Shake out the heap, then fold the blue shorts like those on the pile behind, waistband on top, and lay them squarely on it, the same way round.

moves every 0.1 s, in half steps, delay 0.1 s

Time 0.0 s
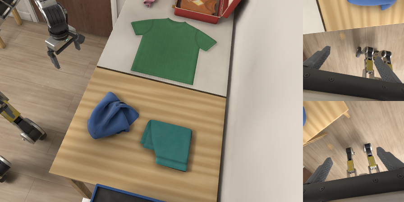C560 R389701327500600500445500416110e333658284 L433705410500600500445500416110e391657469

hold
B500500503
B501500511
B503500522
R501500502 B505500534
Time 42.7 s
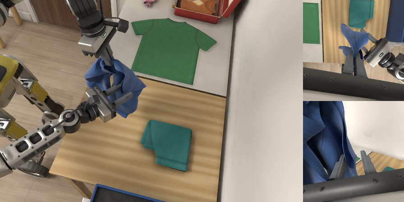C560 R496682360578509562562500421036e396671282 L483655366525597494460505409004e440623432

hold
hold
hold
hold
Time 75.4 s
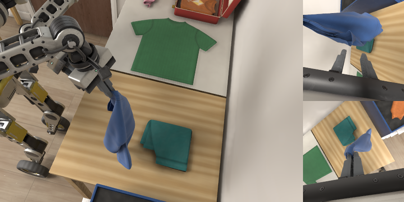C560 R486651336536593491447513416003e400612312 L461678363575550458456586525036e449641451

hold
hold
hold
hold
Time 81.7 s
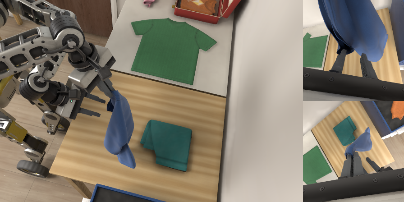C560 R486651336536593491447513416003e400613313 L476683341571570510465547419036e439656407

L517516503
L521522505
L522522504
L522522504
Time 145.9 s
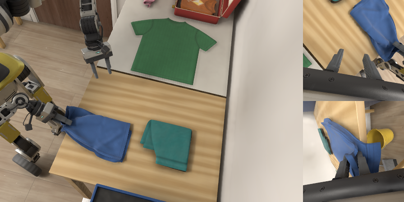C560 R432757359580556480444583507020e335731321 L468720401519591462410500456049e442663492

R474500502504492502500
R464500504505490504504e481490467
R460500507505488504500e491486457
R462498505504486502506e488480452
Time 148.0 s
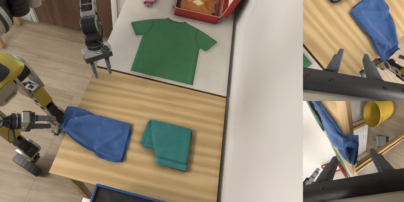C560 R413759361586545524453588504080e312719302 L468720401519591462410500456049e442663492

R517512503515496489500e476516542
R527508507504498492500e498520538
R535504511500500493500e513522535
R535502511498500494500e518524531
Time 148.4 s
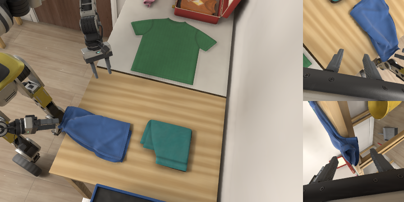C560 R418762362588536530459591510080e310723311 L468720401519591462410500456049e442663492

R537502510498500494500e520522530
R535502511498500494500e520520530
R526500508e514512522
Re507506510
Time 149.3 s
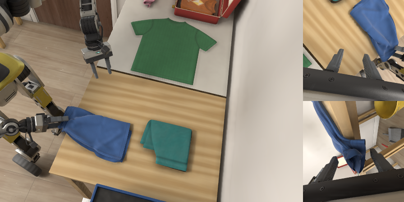C560 R426762365590533529463593509080e314727317 L468720401519591462410500456049e442663492

R504498499
R506498501500500500495
R504498502
R504498502500500500495
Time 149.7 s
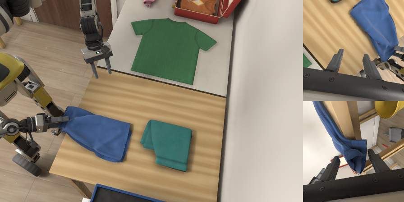C560 R427762365590533529464593509070e315728317 L468720401519591462410500456049e442663492

R506496501
R506496501500500500495
R504498502
R504498502500500500495
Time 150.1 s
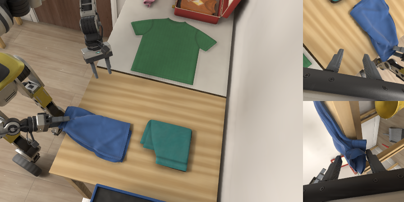C560 R428761365590533529463593509060e316728316 L468720401519591462410500456049e442663492

R506498501
R506498501500500500495
hold
R500500500500500500495
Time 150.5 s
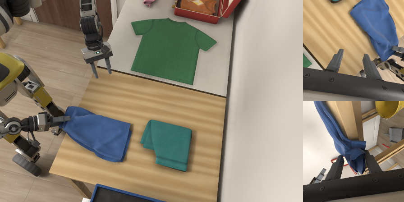C560 R429761366590533529463593509050e318728316 L468720401519591462410500456049e442663492

hold
R502500499500500500495
hold
R500500500500500500495
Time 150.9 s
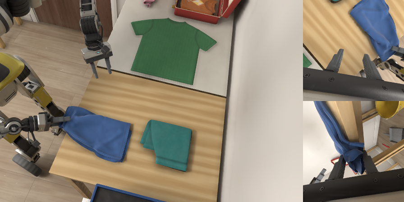C560 R429761365590533529463593509040e318728316 L468720401519591462410500456049e442663492

hold
R500500500500500500495
hold
R500500500500500500495
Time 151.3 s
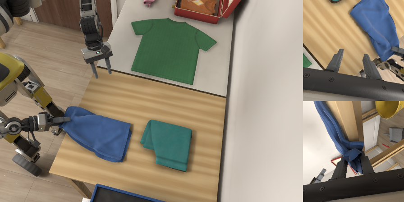C560 R429761365590533529463593509030e318728316 L468720401519591462410500456049e442663492

hold
R500500500500500500495
hold
R500500500500500500495
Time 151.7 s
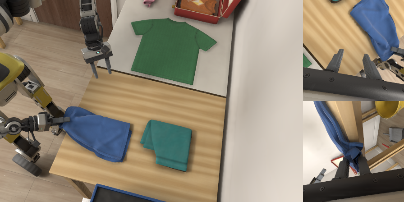C560 R429761366590533529463593509021e318728316 L468720401519591462410500456049e442663492

hold
R502500499500502500495
hold
R502502499500500500496
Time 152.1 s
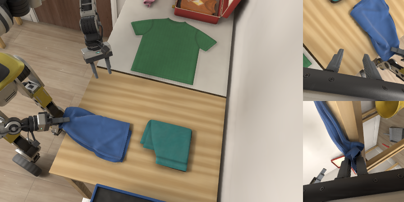C560 R429760366590533529463593509013e317728317 L468720401519591462410500456049e442663492

hold
R502504499500500500497
hold
R502504499
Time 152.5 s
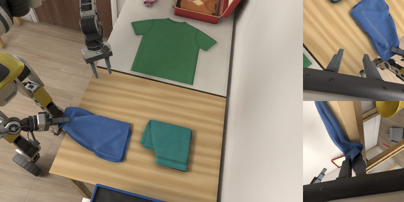C560 R429760366590532529464593510010e317728317 L468720401519591462410500456049e442663492

hold
R502504499498500501497
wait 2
R503486498501502509500
R505468496505502516500e540482439
R505458496506500518500
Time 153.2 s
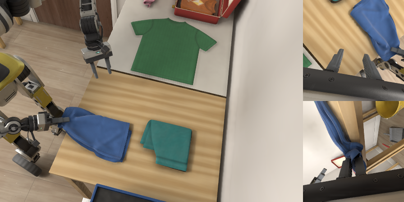C560 R429758365589535529460591510009e321726310 L468720401519591462410500456049e442663492

R502456496504500519500
R506450495506502523500
R513444491509504526500
R515440489507504527500e566474462
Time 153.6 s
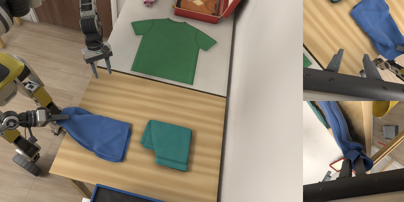C560 R431748364583548530447583515009e332722300 L468720401519591462410500456049e442663492

R515440489507504527500
R515440489508504529500
R513440488508506529500
R513438491508506529500
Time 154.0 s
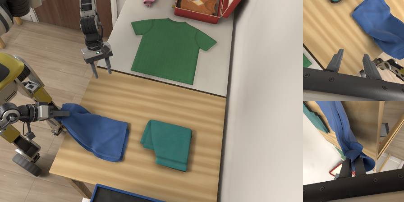C560 R434735361572562530431569522008e346717295 L468720401519591462410500456049e442663492

R515440489510506527500e571470488
R517438485509506523500e566466489
R520436483507506520500e560466494
R521436482507508520500e558466498
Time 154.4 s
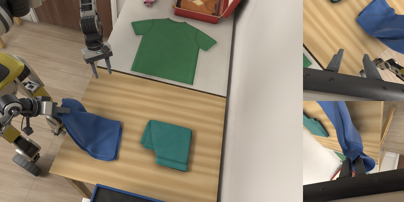C560 R437721358561573531421554529008e360710293 L468720401519591462410500456049e442663492

R521438482509508519500e554464500
R523438481507508517500e552462500
R523436481507508517500
R521436482507508517500
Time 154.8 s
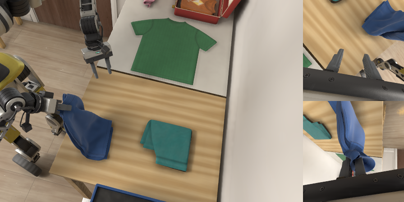C560 R442707354552579532416541537008e372702293 L468720401519591462410500456049e442663492

R521438482507508517500
R520440480505508514500
R519442481505508511500
R520442483506508508500
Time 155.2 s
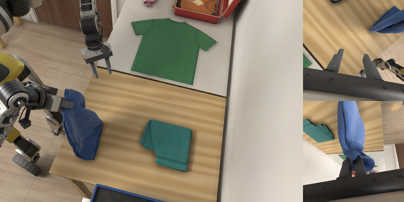C560 R447694350545583533415529543008e381693294 L468720401519591462410500456049e442663492

R520442483503508508500
R520442483503508508500
R518448484505508506500
R511466492
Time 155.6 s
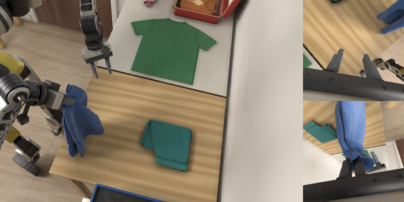C560 R451681347542584533416522549008e387684296 L468720401519591462410500456049e442663492

R503488498501502502500
hold
hold
hold
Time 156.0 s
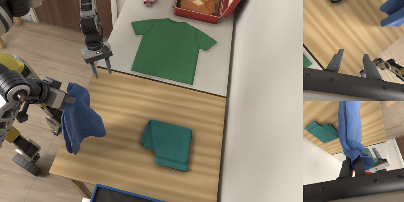C560 R452679346541585534416520551008e388682296 L468720401519591462410500456049e442663492

hold
hold
hold
hold
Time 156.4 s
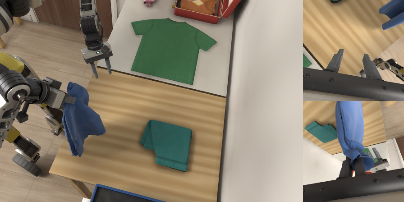C560 R452679346541585534416521551008e388682296 L468720401519591462410500456049e442663492

hold
hold
hold
hold
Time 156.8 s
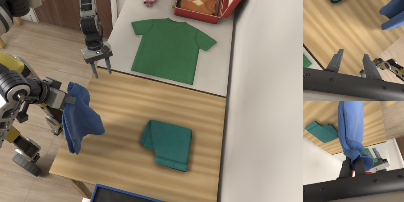C560 R452679346541585534416521551008e388682296 L468720401519591462410500456049e442663492

hold
hold
hold
hold
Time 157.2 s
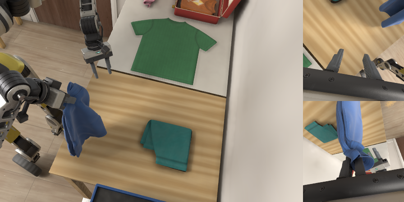C560 R452679346541585534416521551008e388682296 L468720401519591462410500456049e442663492

hold
hold
hold
hold
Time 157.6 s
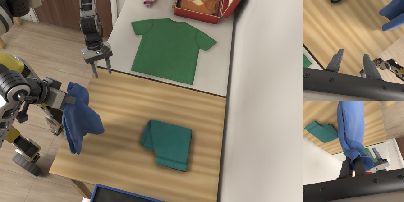C560 R452679346541585534416521551008e388682296 L468720401519591462410500456049e442663492

hold
hold
hold
hold
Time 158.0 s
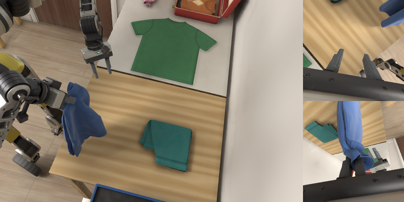C560 R452679346541585534416521551008e388682296 L468720401519591462410500456049e442663492

hold
hold
hold
hold
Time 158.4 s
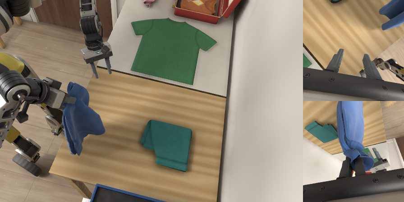C560 R452679346541585534416521551008e388682296 L468720401519591462410500456049e442663492

hold
hold
hold
hold
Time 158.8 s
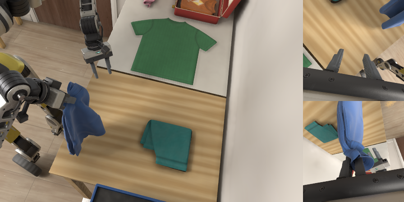C560 R452679346541585534416521551008e388682296 L468720401519591462410500456049e442663492

hold
hold
hold
hold
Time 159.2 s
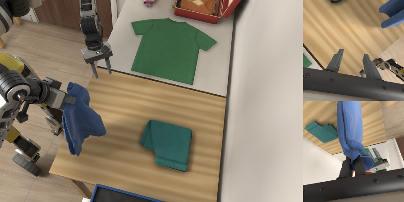C560 R452679346541585534416521551008e388682296 L468720401519591462410500456049e442663492

hold
hold
hold
hold
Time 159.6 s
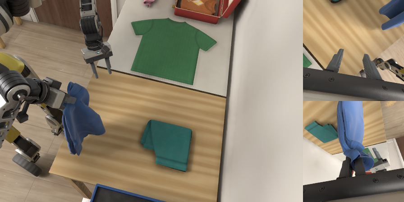C560 R452679346541585534416521551008e388682296 L468720401519591462410500456049e442663492

hold
hold
hold
hold
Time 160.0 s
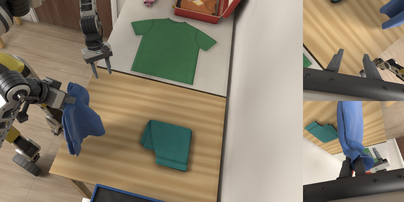C560 R452679346541585534416521551008e388682296 L468720401519591462410500456049e442663492

hold
hold
hold
L496486495498512494505
L493472490496524488508
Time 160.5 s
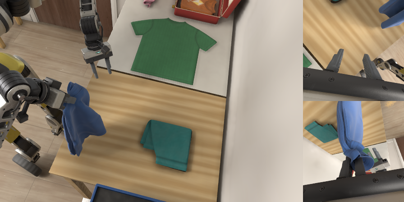C560 R452679346541585534416521551008e388682296 L468720401519591462410500457051e442663492

L492464489495528486500
L492464489495530486503
L492466489495530484500
L491466487495528484504
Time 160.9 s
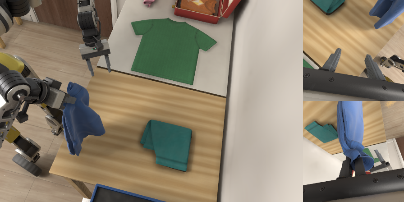C560 R452679346541585534416521551008e388682296 L466712398519587455403509478060e440662494

L491466487495528486500
L491466487495528486503
L491466487495528486500
L491466487495528486503
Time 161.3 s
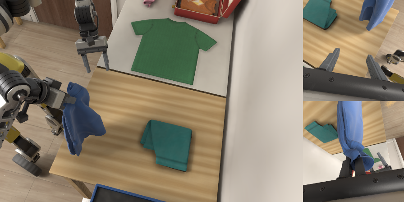C560 R452679346541585534416521551008e388682296 L464705395518583448402520498067e439661495

L492466489495528484500
L490466490495528484504
L489466488495528486500
L489466488495528486503
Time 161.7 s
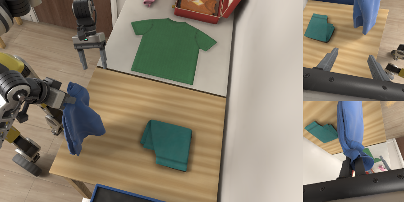C560 R452679346541585534416521551008e388682296 L462697393516579441407532518074e438660495

L491466487495528486500
L491466487495528486503
L489466488495528486500
L488464484497526485500
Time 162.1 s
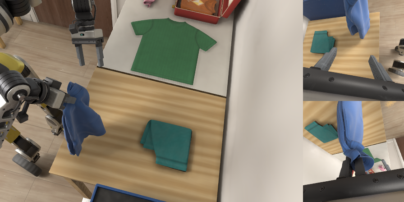C560 R452679346541585534416521551008e388682296 L460690390511576435416542535080e438659495

L482462461502510489500e534486468
L474458437507492493500e563474434
L472456427509484496500e573462413
L472456427510482497500e569456398
